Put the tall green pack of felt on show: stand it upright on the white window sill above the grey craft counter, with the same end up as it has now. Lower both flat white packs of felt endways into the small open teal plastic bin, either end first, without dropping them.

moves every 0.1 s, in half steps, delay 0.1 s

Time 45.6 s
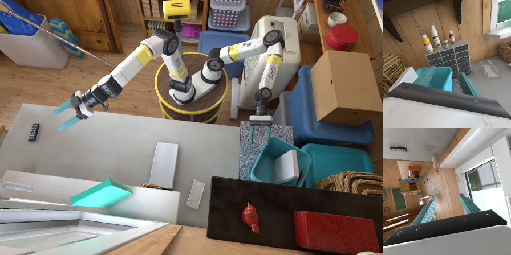C568 R356701338415527455547500412072e466690439 L585759330486525404416549524071e620729480

L398506491492518470500
L401508492494518469500
L401510492497518470500
L401510492497518470500
L403512491497518470500
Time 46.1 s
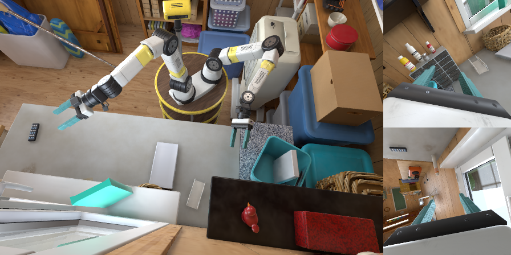C568 R356701338415527455547500412072e467690439 L557761327477525406439572533071e616728468

L405516492499518470500
L405516492502520471500
L406518494502522471500
L409520494502522471500
L411524493502522471500
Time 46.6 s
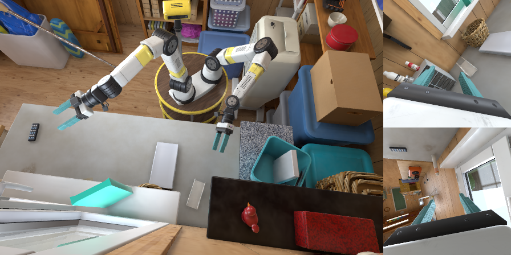C568 R356701338415527455547500412072e467690439 L531767324468532411469585542071e601719456

L412524495503522473500
L413526497504524475500
L416528498506524474500
L416532498506524474500
L417530499505526476500
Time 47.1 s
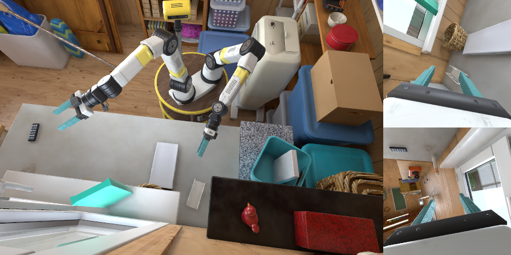C568 R356701338415527455547500412072e467690440 L504776321458546422505587549071e574709445

L421532499508526477500
L424532500508526477500
L423534503507528480500
L428540502507528480500
L428540502507528480500
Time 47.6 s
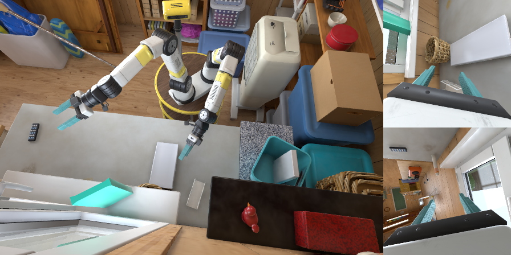C568 R356701338415527455547500412072e467690440 L485784321450559436533581549071e552708439

L426540503508530482500
L430540503509530483500
L436540504509530483500
L435542507508530486500
L435542507509532488500
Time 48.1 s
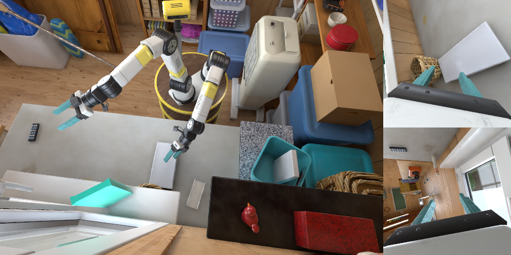C568 R356701338415527455547500412072e467690440 L466796321446572457559569542071e535716429

L439542507509532488500
L444540507507530489500
L448536506507528492500
L460526507506522494500
L473518506504514495500
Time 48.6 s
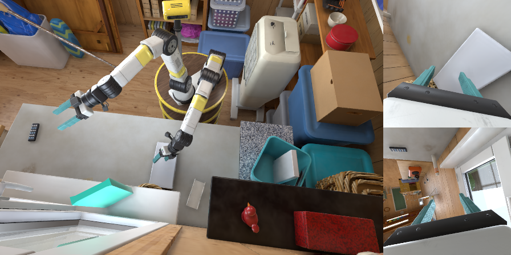C568 R356701338415527455547500412072e467690440 L450807322445580479575559528071e523733417

hold
L497500502500502500500
hold
hold
L500508504
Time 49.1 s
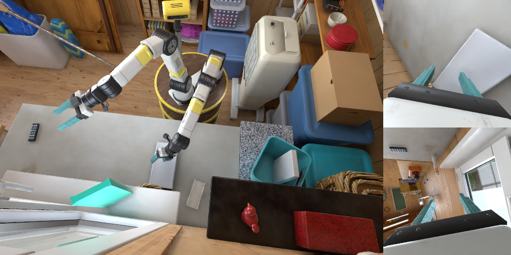C568 R356701338415527455547500412072e467690440 L448809322445582482578558525071e519739414

L500520504
L502528503
L502530503
L502524503
L502516503
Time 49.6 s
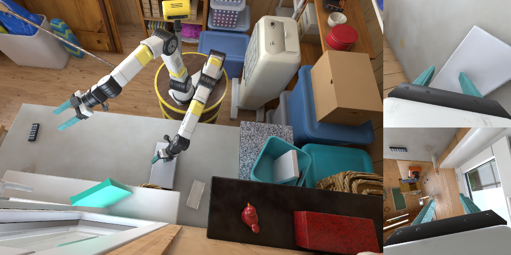C568 R356701338415527455547500412072e467690440 L448816322445581482578558525071e520741413

L511508512
L526508525
L543508540
L558508552
L569508560
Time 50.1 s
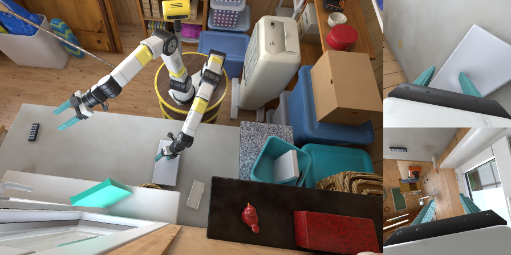C568 R356701338415527455547500412072e467690440 L454816327445581482577558525071e525734416

L573508564
L575508567
L575508567
L575508567
L575508567
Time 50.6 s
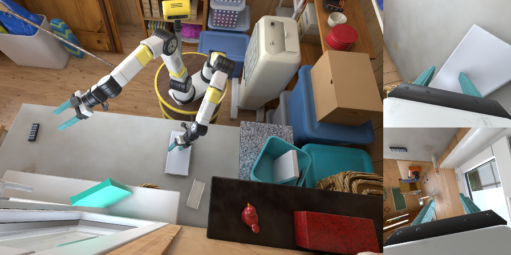C568 R356701338415527455547500412072e467690440 L473816343445581481577558525070e541719426

L575508567
L575508567
L575510567
L575510567
L575510567
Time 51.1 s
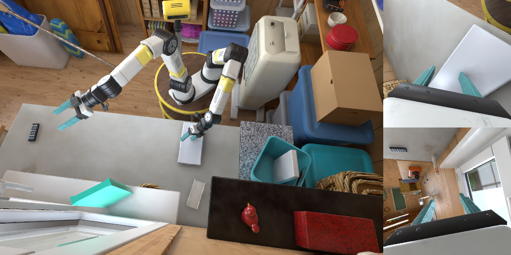C568 R356701338415527455547500412072e467690440 L493816360445581481577558525070e556709438

L574510566
L571510563
L562510559
L549510546
L535508533
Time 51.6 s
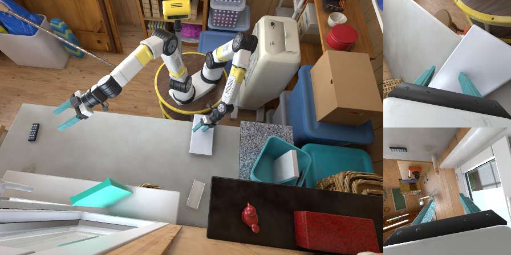C568 R356701338415527455547500412072e467690439 L511816375445581481578558525070e568703451

L519500521501500502500
L512490514499500503500
L519474517496502509500
L535462526491502517500
L556460537489500525500e549496553
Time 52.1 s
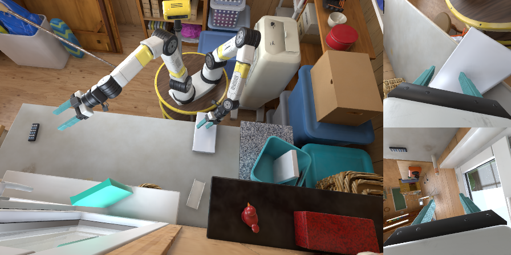C568 R356701338415527455547500412072e467690439 L518812380441578480575562523071e572702457

L566464547487502530500
L572470553487502533500
L572480558488502535500
L569490560489502536500
L563502561489504536500
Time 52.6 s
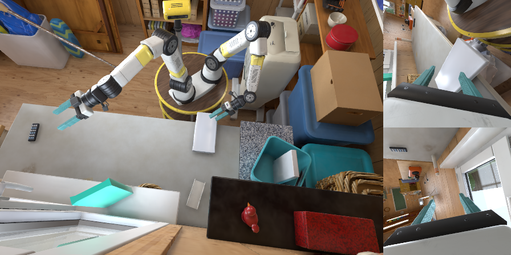C568 R356701338415527455547500412072e466690439 L536805393422556473554583514071e587702472

L556516558489504536500
L548530551491502537500
L537546541493502536500
L527556531493502536500
L515564519494502533500
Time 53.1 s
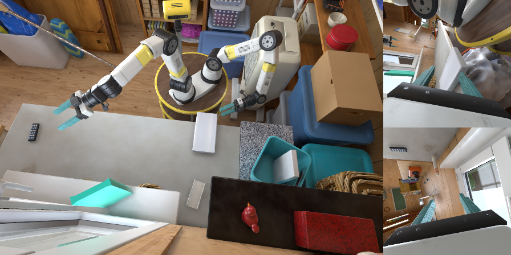C568 R356701338415527455547500412072e466690439 L549813406407523470522597505071e611720474

L509564511494502529500
L505552504494500522500
L503536501497500515500
L498518501498500508500
hold
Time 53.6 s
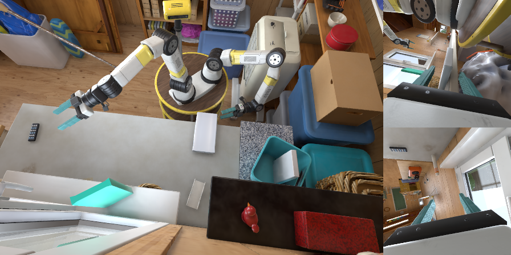C568 R356701338415527455547500412072e466690439 L552826408404500471500600500071e629749469

hold
hold
hold
hold
L500500500
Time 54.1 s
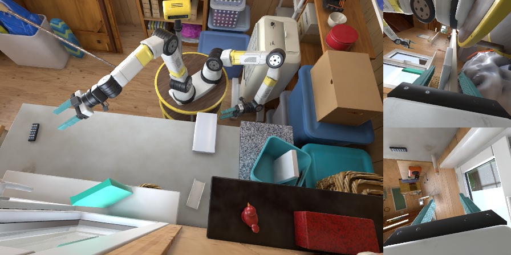C568 R356701338415527455547500412072e466690439 L551827408405499470500600500071e630751469

hold
hold
hold
L490498499
L476498495
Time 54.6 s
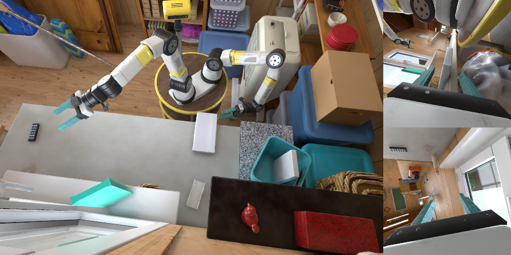C568 R356701338415527455547500412072e466690439 L551827407405500470500600500071e630751469

L461498492
L449498488
L442498487501500497500
L442498487
L449500488
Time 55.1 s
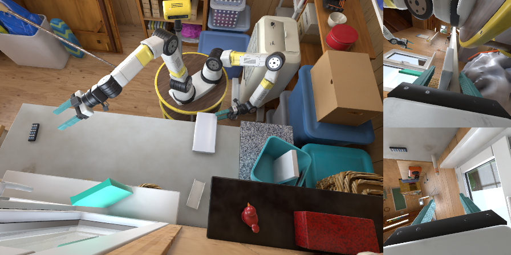C568 R356701338415527455547500412072e466690439 L539826404404500471500600500071e629752465

L460500491
L474498494
L486498499
hold
L498500501
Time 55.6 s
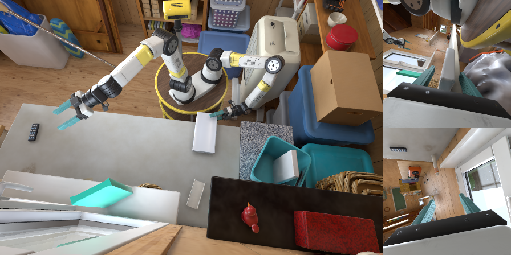C568 R356701338415527455547500412072e467690439 L531827402404501470501600500071e628754460

L500500500500500500460
L501498502500500500460
L499498503500500500460
L499498503500500500460
L499500503500500500460
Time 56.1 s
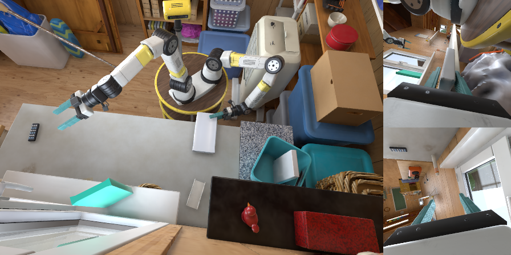C568 R356701338415527455547500412072e466690439 L531827401404501470501600500032e628754460

hold
hold
hold
L501498502
L501486502
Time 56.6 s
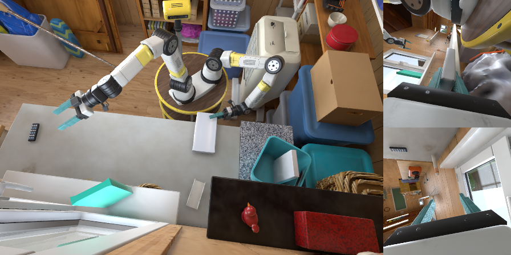C568 R356701338415527455547500412072e466690439 L531826401404500470500600500029e628754460

L499470503
L499450503498500501500
L499440503
L499446503
L498458501
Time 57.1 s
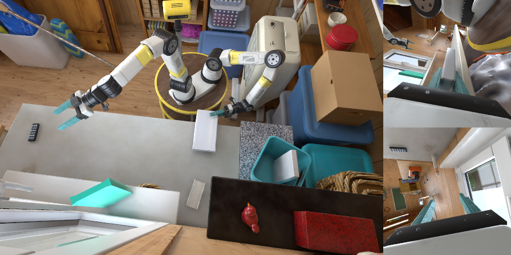C568 R356701338415527455547500412072e466690439 L531816401405501470501600501029e625745464

L499476503
hold
hold
hold
L502486496502498503500
